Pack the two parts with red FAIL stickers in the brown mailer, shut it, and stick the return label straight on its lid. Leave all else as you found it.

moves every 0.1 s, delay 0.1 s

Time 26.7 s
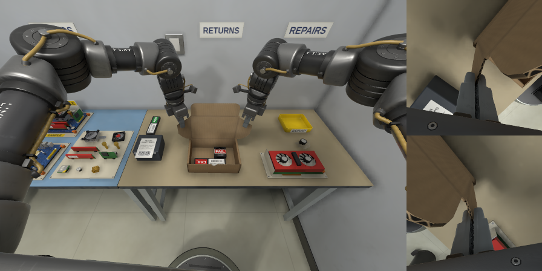C547 R544618371492600505548499588002e586535320 L476618371508600505549501413002e425533330 E504547

R496500493501519500500 L504500493501481500500
R495501494501519501500 L504501494501481500500e501500500
R495501494502519501500 L504501494501480499500e503495499
R495501494502519501500e502498499 L505500494501481499500
R495501494502519501500e500495499 L505500494501481499500
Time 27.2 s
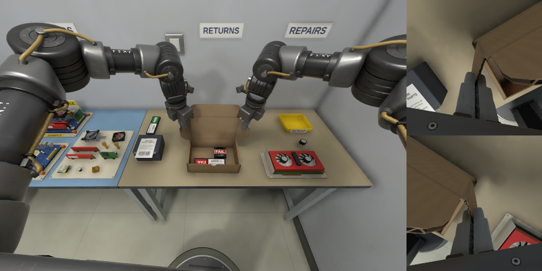C547 R543618368494599510573497568002e589534320 L478618368506599510575502433002e424532330 E504547

R494501494502519501500e500496499 L505500494502481499500
R494501494503519501500 L505501494503481499500
R494502493504519502500 L506501494503481499500e505498500
R494502493504519502500 L506501494504481498500e507493499
R494502494505518502500e500499500 L506501493504481498500e506494499
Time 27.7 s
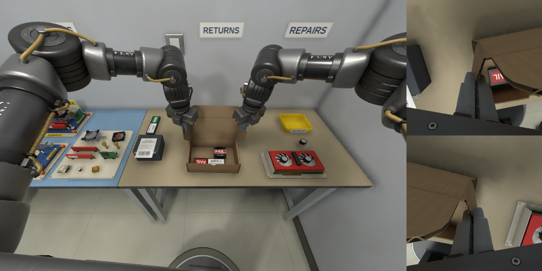C547 R540618365497599516592496540002e590533319 L481619365504599517592503461002e426532330 E504547

R494502494505518502500e498494499 L506502493504482498500
R494503493506517503500e500496499 L505502493505483497500
R494505492508517503500e501501500 L505504492507484497500
R495506490511514503500 L505505490510485497500
R497508488513512503500 L504507488513488497500e511498500
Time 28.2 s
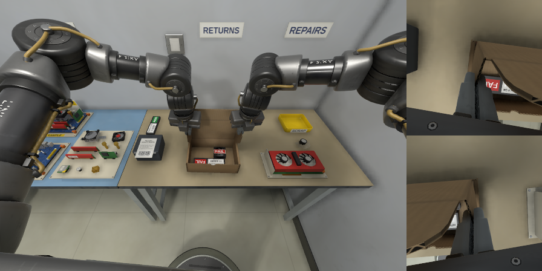C547 R537620362500596529600498507002e590533319 L484620361501596529600501494002e429532330 E504547

R498511487516508502500 L503509487515492498500e517494499
R499512486517504501500 L502511486517496499500e523497500
R500514486518502501500 L501512486518498499500e531498499
R500515487518500500500 L500513487518499500500e540499498
R500514489515500500500e481508506 L500512490516500500500e542502497
